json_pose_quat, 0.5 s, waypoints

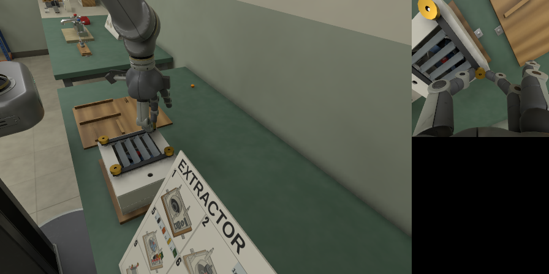R 408 -152 115, 3 3 -100, 67 74 4, 21, tips 0 -24 175, 30 103 174, 0 21 178, -30 105 171. Base. Camera 195 -686 511, 49 61 -63, 80 -59 5
{"arm": {"position": [0.408, -0.152, 0.115], "rotation": [0.008, 0.358, 0.934, 0.020], "gripper": 0.021, "thumb": [0.000, -0.024, 0.175], "index": [0.030, 0.103, 0.174], "middle": [0.000, 0.021, 0.178], "ring": [-0.030, 0.105, 0.171]}, "base": [0.000, 0.000, 0.000]}

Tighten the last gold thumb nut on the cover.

{"arm": {"position": [0.407, -0.152, 0.115], "rotation": [0.016, 0.770, 0.637, 0.014], "gripper": 0.006, "thumb": [0.000, -0.011, 0.171], "index": [0.030, 0.108, 0.170], "middle": [0.000, 0.001, 0.171], "ring": [-0.030, 0.098, 0.176]}}
